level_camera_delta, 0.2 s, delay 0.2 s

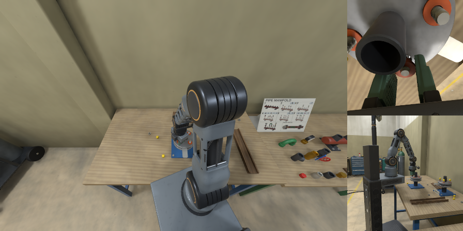R 33 635 368, 0 100 -1, 61 0 -79, 27. Base. Head -21 48. Camera 1610, 0 74 67, 100 0 0

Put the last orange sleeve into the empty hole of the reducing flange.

R500511500500500500473 B500500500
